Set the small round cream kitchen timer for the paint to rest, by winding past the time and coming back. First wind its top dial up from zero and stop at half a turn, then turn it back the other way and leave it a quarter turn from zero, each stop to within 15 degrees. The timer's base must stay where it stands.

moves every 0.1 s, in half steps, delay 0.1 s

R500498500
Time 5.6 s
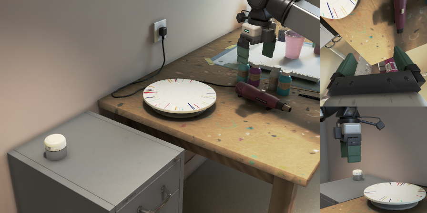C528 R574612538500600501585500552094e590571520

R485500497500496500500
R461502490500492500500
R433506483500486500500
R409508475500480500500
R395510470500476500500
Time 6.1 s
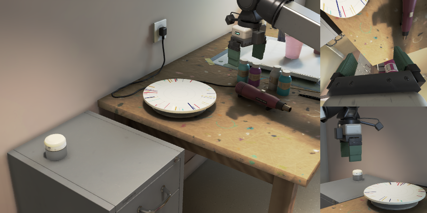C528 R561614534500600501580499560094e578572517

R392512469498476501500
R392512469498476501500
R392512469500476500500
R392512469500476500500
R393514471499476503500
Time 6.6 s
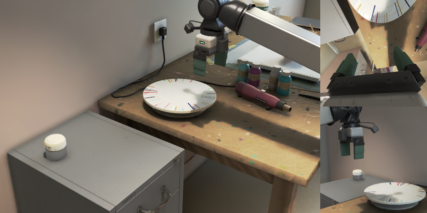C528 R532617525501600501564499576094e551575511

R393514471499476503500
R394514469500476500500
R394516469500476500500
R395516470498476501500
R393518471498476501500
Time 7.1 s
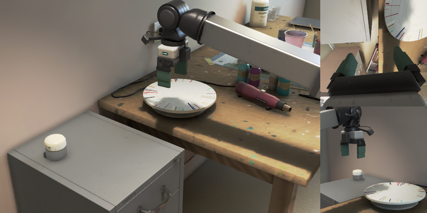C528 R504622517500600500546500589094e524579504

R393518471500476500500
R395518470501476502500
R396518472499476503500
R395520470498476501500
R395520470500476500500
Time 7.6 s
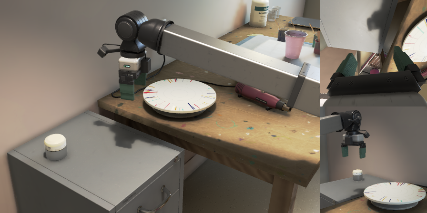C528 R475628509500600500525500597094e497584498

R397522469500476500500
R398524471500476500500
R395526470498476501500
R396528472498476501500
R399530473501476502500
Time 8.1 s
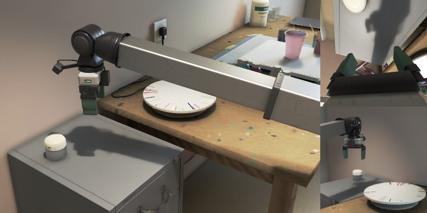C528 R447635500500600500503500600094e470590491

R400532470501478502500
R409534475500480500500
R421536477500480500500
R443530484498484501500
R463522490498490501500
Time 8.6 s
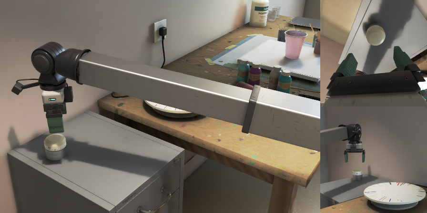C528 R425645494500600500485500599094e448599485

R477516494500494500500
R487510497501496502500
R496502500
R500498500
hold
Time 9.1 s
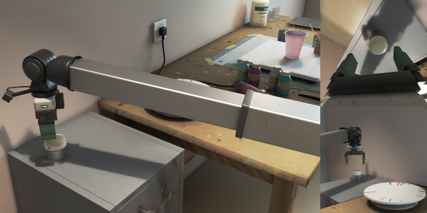C528 R421647493500600500481500598094e445601484

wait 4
R504494503
hold
hold
hold
R505522515
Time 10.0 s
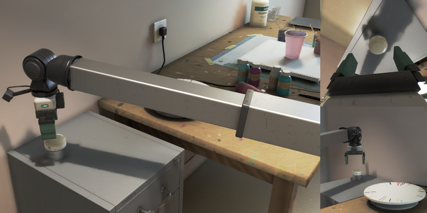C528 R422647493500600500482500598094e445601484

R510548524
R509560522
R505552511500500500480
R503538505
R502522504
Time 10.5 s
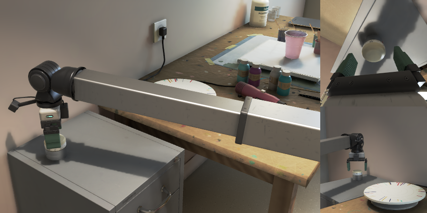C528 R423658496500600500482500598094e446611488

R501508502
hold
R502496499500500500460
R503496501500500500460
R501496502500500500490
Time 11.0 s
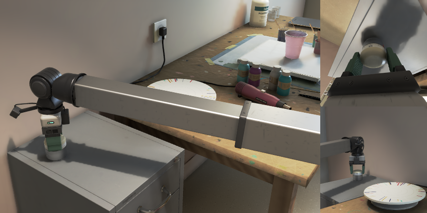C528 R423662497500600500482500598060e446615488

R501496502500500500490
R501498502500500500490
R503516501
R503532501
R503536501
hold
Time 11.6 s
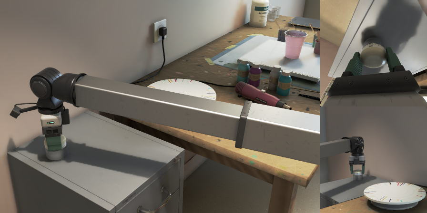C528 R423662497499600500482500598060e446615488

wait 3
R502536499499536498500
R502536499499574498500
R502536499499600498500
R502536499499610498500
R502536499499614498500
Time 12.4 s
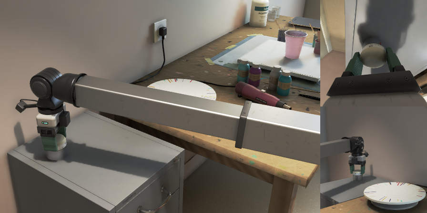C528 R423662497499600501535500594060e446615487

R500536500499616498500
R500536500497616499500
R500536500497616499500
R500536500499616498500
R500536500499618498500
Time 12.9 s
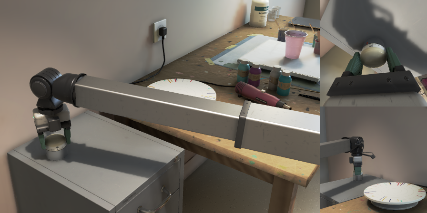C528 R423662497499600500596500528060e446615488

R500536500499618498500
R500536500499616498500
R500536500499616498500
R500536500499614498500
R500536500499606498500
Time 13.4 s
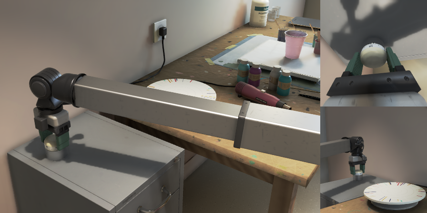C528 R423662497500600501573501431060e446615487

R500536500497592499500
R500536500497558499500
hold
hold
hold
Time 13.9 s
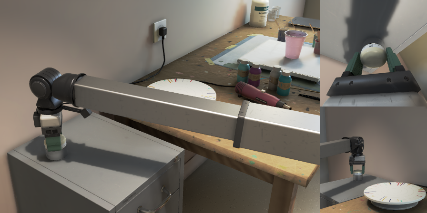C528 R423662497500600500517500401060e446615488

hold
R500536500500456500500
R500536500500412500500
R500536500500394500500
R500536500500392500500
R500536500500390500500
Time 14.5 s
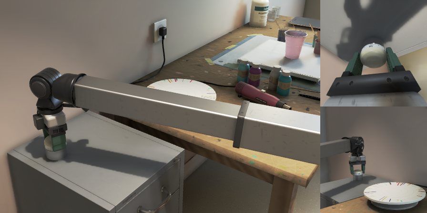C528 R423662497500600500569501427060e446615488

R500536500499390498500
R500536500499390498500
R500534500500396500500
R500534500500432500500
hold
